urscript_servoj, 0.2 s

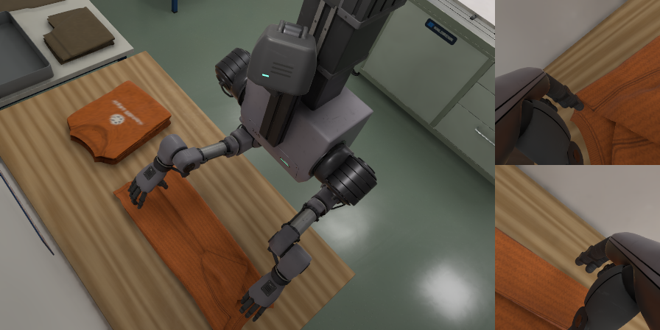R joints -24 -8 129 -4 -68 -5, 335 -245 102, 0 0 -100, 100 0 0, 96, tips 15 -12 123, 26 105 124, 5 106 126, -16 106 122, -39 101 104. L joints -35 -9 135 -3 -63 -7, 276 248 103, 0 0 -100, -100 0 0, 96, tips 13 26 116, 24 -88 129, 5 -106 125, -16 -107 121, -39 -101 104. Torso joints 554. Base. Camera 650 332 1362, -45 -31 -84, -75 65 16
servoj([-0.4157, -0.1399, 2.2480, -0.0695, -1.1840, -0.0950]) # right
rq_move(0) # right
set_thumb([0.015, -0.012, 0.123]) # right
set_index([0.026, 0.105, 0.124]) # right
set_middle([0.005, 0.106, 0.126]) # right
set_ring([-0.016, 0.106, 0.122]) # right
set_little([-0.039, 0.101, 0.104]) # right
servoj([-0.6150, -0.1506, 2.3600, -0.0523, -1.0917, -0.1184]) # left
rq_move(0) # left
set_thumb([0.013, 0.026, 0.116]) # left
set_index([0.024, -0.088, 0.129]) # left
set_middle([0.005, -0.106, 0.125]) # left
set_ring([-0.016, -0.107, 0.121]) # left
set_little([-0.039, -0.101, 0.104]) # left
set_torso([0.554])
set_base([0.000, 0.000, 0.0000])

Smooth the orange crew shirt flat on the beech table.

servoj([-0.4336, -0.1201, 2.2362, -0.0579, -1.1552, -0.0817]) # right
rq_move(10) # right
set_thumb([0.015, -0.006, 0.124]) # right
set_index([0.025, 0.099, 0.125]) # right
set_middle([0.005, 0.101, 0.126]) # right
set_ring([-0.016, 0.101, 0.122]) # right
set_little([-0.038, 0.097, 0.106]) # right
servoj([-0.6058, -0.1703, 2.3466, -0.0606, -1.0866, -0.1326]) # left
rq_move(5) # left
set_thumb([0.015, 0.008, 0.124]) # left
set_index([0.025, -0.099, 0.126]) # left
set_middle([0.005, -0.100, 0.125]) # left
set_ring([-0.015, -0.101, 0.121]) # left
set_little([-0.038, -0.097, 0.106]) # left
